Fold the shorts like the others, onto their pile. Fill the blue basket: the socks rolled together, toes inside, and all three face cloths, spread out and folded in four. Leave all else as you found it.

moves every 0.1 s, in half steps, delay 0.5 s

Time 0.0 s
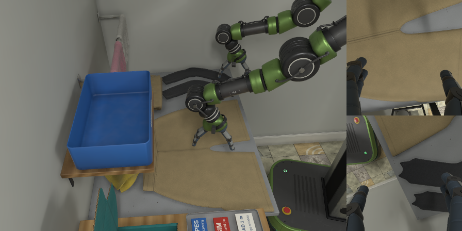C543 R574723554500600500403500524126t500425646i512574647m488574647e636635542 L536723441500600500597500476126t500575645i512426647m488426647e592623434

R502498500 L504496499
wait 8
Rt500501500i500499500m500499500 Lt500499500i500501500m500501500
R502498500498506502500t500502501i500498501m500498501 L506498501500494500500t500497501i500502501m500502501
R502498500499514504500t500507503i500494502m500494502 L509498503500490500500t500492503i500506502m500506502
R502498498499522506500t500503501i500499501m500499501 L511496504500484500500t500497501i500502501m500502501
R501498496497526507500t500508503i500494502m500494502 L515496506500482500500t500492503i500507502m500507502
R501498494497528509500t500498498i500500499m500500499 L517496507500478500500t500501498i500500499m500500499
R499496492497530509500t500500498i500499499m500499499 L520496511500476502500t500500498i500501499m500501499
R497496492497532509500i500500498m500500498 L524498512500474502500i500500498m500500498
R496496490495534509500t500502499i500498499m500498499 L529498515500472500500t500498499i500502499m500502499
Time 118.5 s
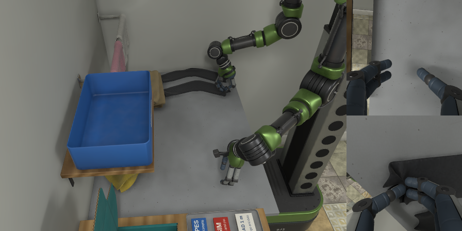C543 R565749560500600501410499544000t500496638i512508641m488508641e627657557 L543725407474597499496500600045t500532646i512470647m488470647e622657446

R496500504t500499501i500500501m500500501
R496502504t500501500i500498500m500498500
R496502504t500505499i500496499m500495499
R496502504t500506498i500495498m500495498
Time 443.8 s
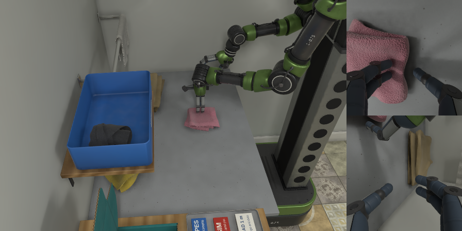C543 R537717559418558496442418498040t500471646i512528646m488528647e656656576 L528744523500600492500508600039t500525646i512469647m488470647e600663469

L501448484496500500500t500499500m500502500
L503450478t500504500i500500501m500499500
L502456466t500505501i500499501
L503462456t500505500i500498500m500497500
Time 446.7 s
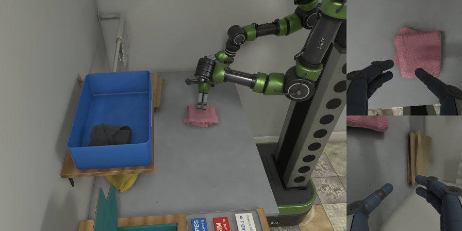C543 R537717559418558496442418498040t500471646i512528646m488528647e656656576 L530724503494600495523506597036t500527645i512474647m488473646e612665460

L516504499492526506500m500501500
L514504499494526506500t500499500
L514506497494526506500m500501500
L514506497492526506500i500501500
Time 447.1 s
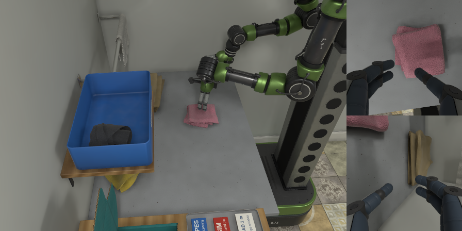C543 R537717559418558496442418498040t500471646i512528646m488528647e656656576 L532725503489599493536511593036t500527646i512474647m488473647e613666460

L516508499492526506500m500501500
L516508499492526506500t500499500
L514508499494526506500m500501500
L514506499494526506500
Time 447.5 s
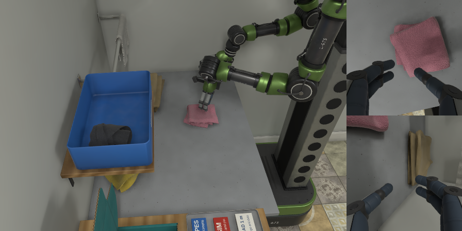C543 R537717559418558496442418498040t500471646i512528646m488528647e656656576 L534725502484598491548516586034t500526646i512475647m488474646e615666460

L512506497494526506500i500501500m500501500
L512506497492526506500t500499500
L512508497492524506500m500501500
L512508499492526506500m500499500
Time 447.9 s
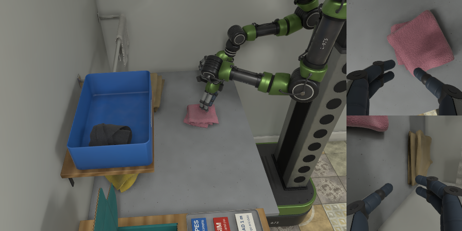C543 R537717559418558496442418498040t500471646i512528646m488528647e656656576 L536727502479597489560521577033t500525646i512476647m488475646e616666459

L514510499492530506500t500496499i500503499m500502499
L514514497491536509500t500499500i500501500m500501500
L514514497491536509500
L512514497493532508500m500501501
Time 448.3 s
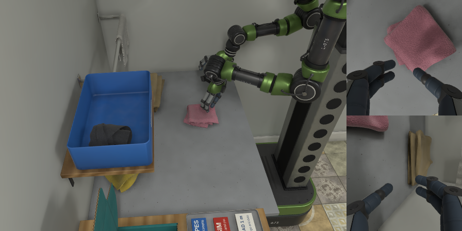C543 R537717559418558496442418498040t500471646i512528646m488528647e656656576 L538728502474596489569526567031t500524645i512477647m488476646e618666458

L512512497492528506500
L510512497494526506500m500499500
L510512497494526506500i500501500m500501500
L508512500494524506500
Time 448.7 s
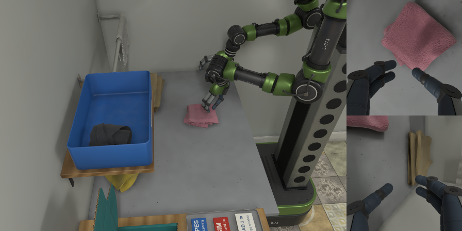C543 R537717559418558496442418498040t500471646i512528646m488528647e656656576 L540730502469594490579532553028t500522645i512478646m488477646e620666457

L508512500494524506500
L508514498492524506500t500499500
L510518497492530506500t500496499i500503499m500503499
L512524497491534509500t500499500i500502500m500502500
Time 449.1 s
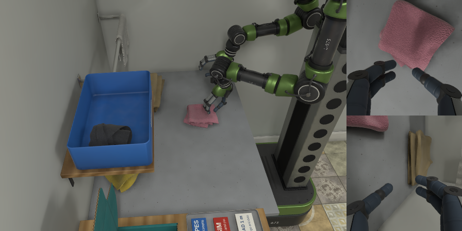C543 R537717559418558496442418498040t500471646i512528646m488528647e656656576 L541732501463593492585537538028t500523645i512478647m488477647e622666456

L512528497491534509500t500497499m500503499
L508530498493532508500t500501500m500500501
L504536498
L504540500498512502500t500501501m500499500
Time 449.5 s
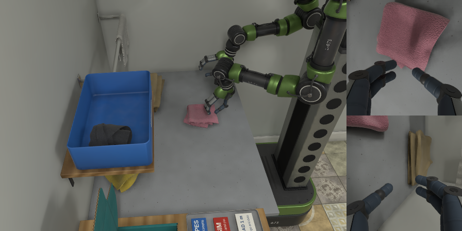C543 R537717559418558496442418498040t500471646i512528646m488528647e656656576 L542734501459591494588541525027t500522645i512478646m488478647e623666455

L502538500
L500534500
L496522498
L492510498
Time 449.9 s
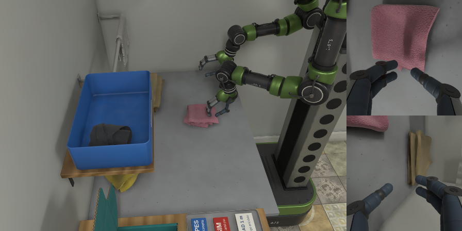C543 R537717559418558496442418498040t500471646i512528646m488528647e656656576 L544739501454589498589546507023t500520645i512480646m488480647e624665454

L486504497
L480500495
L476500493
L474498494t500501500
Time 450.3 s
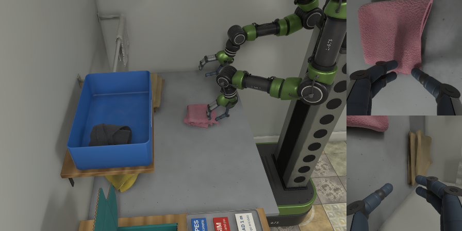C543 R537717559418558496442418498040t500471646i512528646m488528647e656656576 L544745501454589499589546503024t500521646i512480646m488480646e623666455

L474498496
L476498495
L478498495
L480496495
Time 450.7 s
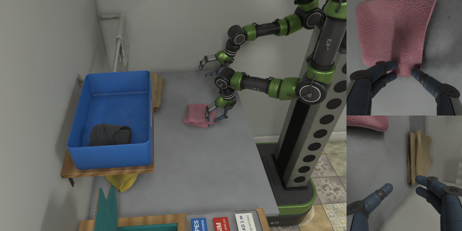C543 R537717559418558496442418498040t500471646i512528646m488528647e656656576 L541745501454589499589546503023t500521646i512480646m488480646e622666456

L482496495
L486498497
hold
hold
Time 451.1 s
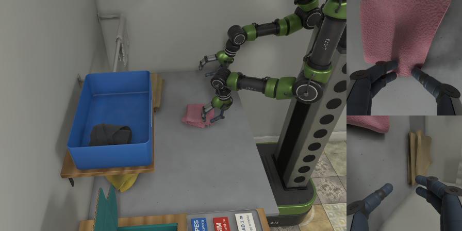C543 R537717559418558496442418498040t500471646i512528646m488528647e656656576 L537745500454589499589546503024t500521645i512480646m488480646e619666458

hold
hold
L498498500498506494500t500501500i500499500m500499500
L496498502493514486500t500502500i500498500m500498500
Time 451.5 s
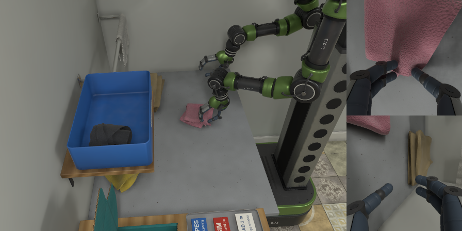C543 R537717559418558496442418498040t500471646i512528646m488528647e656656576 L534745499454589499589546503024t500521645i512480646m488480646e617666459

L494500504491520479500
L492502504490522475500t500504500i500496500m500496500
L492502502494516474500t500503500m500497500
L490500503499508476500t500504500i500496500m500496500
L490500501501504480500t500504500i500496500m500497500
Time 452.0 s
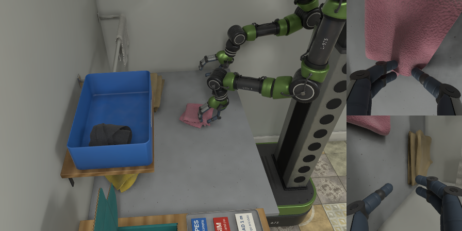C543 R537717559418558496442418498040t500471646i512528646m488528647e656656576 L534745499455589499589545502025t500522645i512480646m488479646e616666460

L490498501501500484500t500506500i500496500m500496500
L492500500499500488500t500506500i500496500m500496500
L492498500499500490500t500506500i500496500m500496500
L494500500500500492500i500495500m500496500
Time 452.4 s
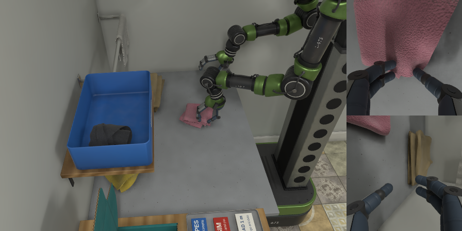C543 R537717559418558496442418498040t500471646i512528646m488528647e656656576 L533745500467594499594533490032t500525645i512476646m488476646e608665464

L492498500500500494500t500505500i500495500m500495500
L494500500500500494500i500495500
L492498500t500504500i500495500m500495500
L494498500500500496500t500504500i500495500m500496500
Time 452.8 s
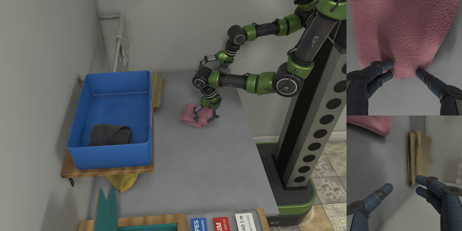C543 R537717559418558496442418498040t500471646i512528646m488528647e656656576 L531745500476597499597524490042t500531645i512472646m488472646e602664466

L494498500i500495500m500495500
L494498500502500498500t500503500i500496500m500496500
L492498500502500498500t500503500i500496500m500496500
L492498500500500496500t500504500i500496500m500496500
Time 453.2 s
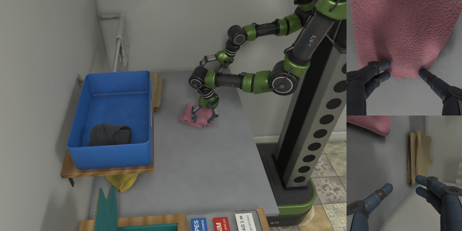C543 R537717559418558496442418498040t500471646i512528646m488528647e656656576 L530745500479598499597520490052t500536645i512467646m488467646e599663467

L494498500t500504500i500496500m500496500
L494500500500500498500t500504500i500496500m500496500
L496498498m500497500
L498486500501500510500
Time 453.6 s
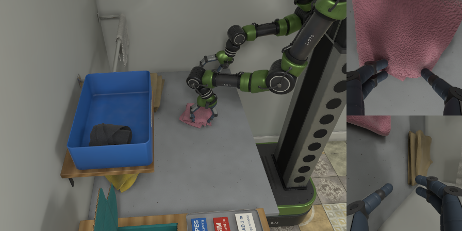C543 R537717559418558496442418498040t500471646i512528646m488528647e656656576 L529745500481598499598519490060t500539645i512462646m488462646e597663468

L502470498499500520500
L509446489498500532500i500499500
L515430481498498536500
L515438481502492526500
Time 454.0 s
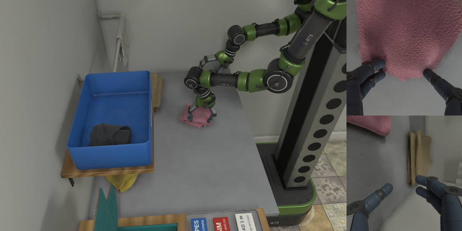C543 R537717559418558496442418498040t500471646i512528646m488528647e656656576 L527745500483599499598517490069t500544645i512458646m488458646e595662469

L509458483507484514500
L503478490510480503500
L500488492510476497500
L500492492510476495500
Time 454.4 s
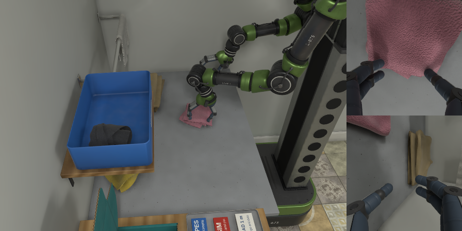C543 R537717559418558496442418498040t500471646i512528646m488528647e656656576 L527740500472596499596528490071t500545645i512457646m488457646e604664465

L500492492510476495500
L500492492512476495500
L502492492512474495500
L502492494510474495500
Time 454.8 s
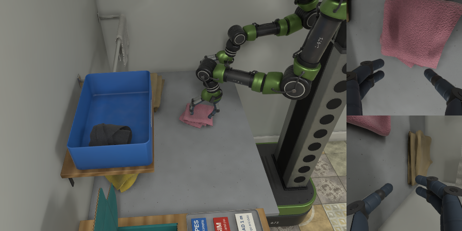C543 R537717559418558496442418498040t500471646i512528646m488528647e656656576 L528733497464593499593536498071t500545645i512456646m488457646e610665462

L500490494510474495500
L500490494510476495500
L500490492512476495500
L500492492512476497500
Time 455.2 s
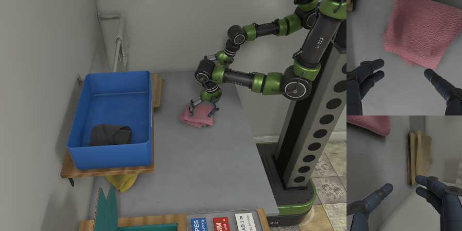C543 R537717559418558496442418498040t500471646i512528646m488528647e656656576 L528732496467594500594533513071t500545645i512456646m488457646e610665462

L500492492512476497500
L500492492510476497500
L500490492510474495500
L502490492510474495500
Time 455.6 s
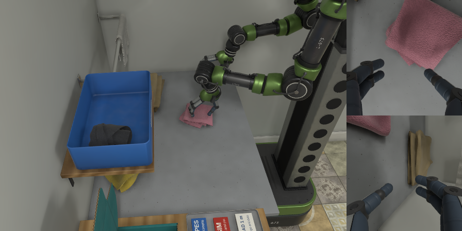C543 R537717559418558496442418498040t500471646i512528646m488528647e656656576 L528731495469595501591529528071t500545645i512456646m488457646e610665461

L502490492512474495500
L502492492512476495500
L500492494510476495500
L500492494510476495500
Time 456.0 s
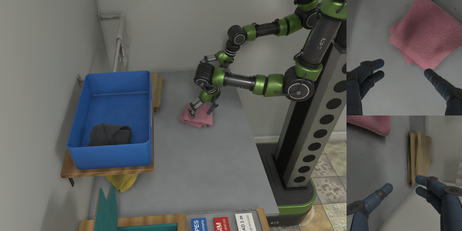C543 R537717559418558496442418498040t500471646i512528646m488528647e656656576 L528730494471596503587525542071t500545645i512456646m488457646e611665460

L500492494510476495500
L502492492512476495500
L502492492512476497500
L502490492510474497500
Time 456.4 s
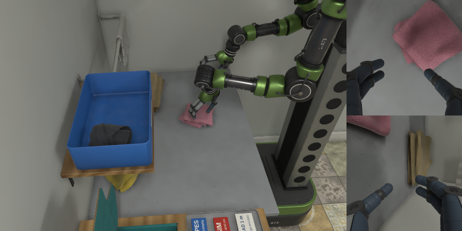C543 R537717559418558496442418498040t500471646i512528646m488528647e656656576 L528728493473596505581520555071t500545645i512456646m488457646e612665460

L500490492510474497500
L500490492510474495500
L500492492512476495500
L500492492512476495500
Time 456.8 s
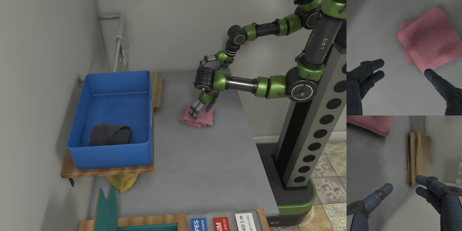C543 R537717559418558496442418498040t500471646i512528646m488528647e656656576 L528727492475597507573514567071t500545645i512456646m488457646e613666459

L502492492510476495500
L502492494510476495500
L500492494510476497500
hold
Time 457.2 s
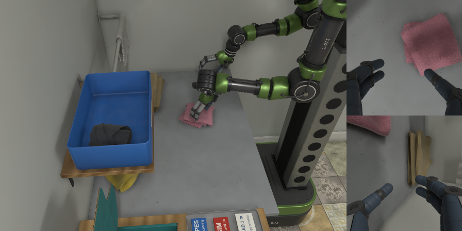C543 R537717559418558496442418498040t500471646i512528646m488528647e656656576 L527726491476597509563509577071t500545645i512456646m488457646e615666459

L500496496504490500500
L502498498
hold
hold
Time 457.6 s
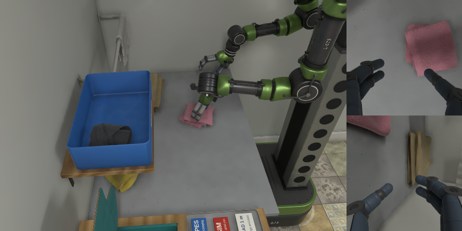C543 R537717559418558496442418498040t500471646i512528646m488528647e656656576 L527725490478597511552502585071t500545645i512456646m488457646e616666458

L511506509498494494500t500499500i500501500m500501500
L519516521495486488500t500495500i500504500m500504500
L534532538493480482500t500497500
L545546551493474478500t500495500i500505500m500505500
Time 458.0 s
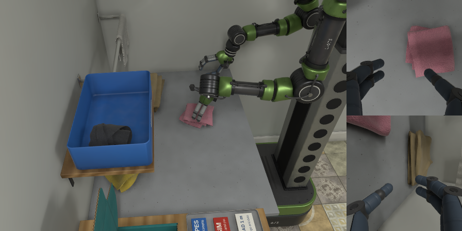C543 R537717559418558496442418498040t500471646i512528646m488528647e656656576 L527724489477597512547500588071t500545645i512456646m488457646e617666458

L554556559492472474500t500495500i500505500m500505500
L558562561492470474500t500495500i500505500m500505500
L549562553493474476500t500495500i500505500m500505500
L539558542493478480500t500495500i500505500m500505500
